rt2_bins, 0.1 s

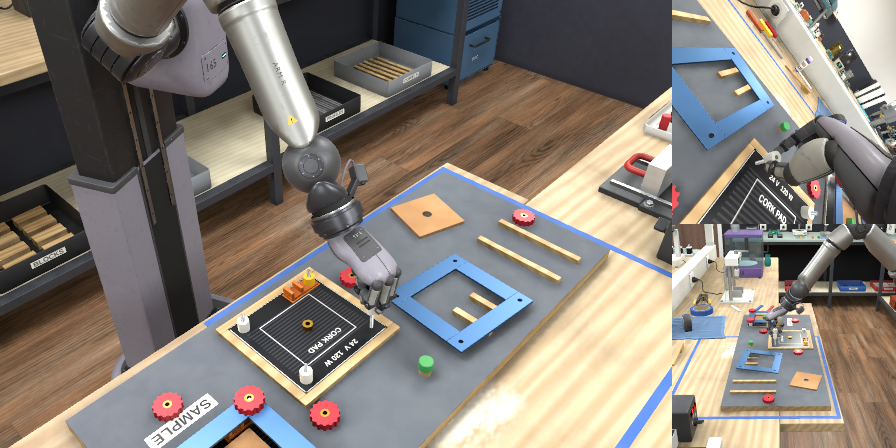R 531 -354 73, -1 0 -100, 92 -40 -1, 5, tips 13 25 104, 13 47 105, 5 38 52, -9 36 47. Camera 690 -921 660, -28 74 -61, 94 35 0

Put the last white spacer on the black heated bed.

0 128 128 127 128 128 128 255 128 128 128 128 128 128 128 128 128 128 128 128
